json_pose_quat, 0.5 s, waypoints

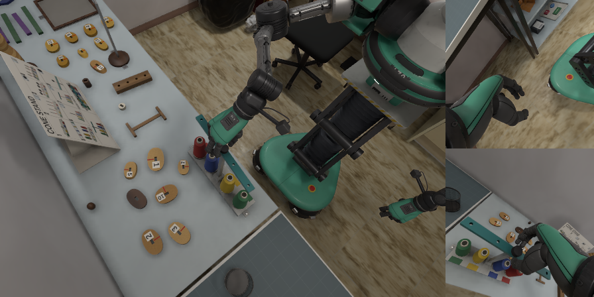R 614 -155 1056, 0 0 -100, 100 -7 0, 32, tips 15 24 124, 23 71 126, 7 70 125, -10 40 66, -22 39 59. L 118 364 716, -33 7 -94, -91 24 33, 30, tips 15 -24 124, 24 -69 125, 7 -69 126, -10 -40 66, -22 -39 59. Base. Camera 835 39 1698, -31 -28 -91, -78 62 7
{"right": {"position": [0.614, -0.155, 1.056], "rotation": [0.000, 0.731, 0.682, -0.003], "gripper": 0.032, "thumb": [0.015, 0.024, 0.124], "index": [0.023, 0.071, 0.126], "middle": [0.007, 0.070, 0.125], "ring": [-0.010, 0.040, 0.066], "little": [-0.022, 0.039, 0.059]}, "left": {"position": [0.118, 0.364, 0.716], "rotation": [0.108, 0.601, -0.781, -0.131], "gripper": 0.030, "thumb": [0.015, -0.024, 0.124], "index": [0.024, -0.069, 0.125], "middle": [0.007, -0.069, 0.126], "ring": [-0.010, -0.040, 0.066], "little": [-0.022, -0.039, 0.059]}, "base": [0.000, 0.000, 0.000]}

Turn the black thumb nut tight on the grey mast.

{"right": {"position": [0.614, -0.156, 1.056], "rotation": [-0.003, 0.743, 0.670, -0.003], "gripper": 0.002, "thumb": [0.019, 0.065, 0.108], "index": [0.021, 0.046, 0.118], "middle": [0.006, 0.049, 0.117], "ring": [-0.010, 0.040, 0.063], "little": [-0.021, 0.039, 0.056]}, "left": {"gripper": 0.031, "middle": [0.007, -0.069, 0.125]}}
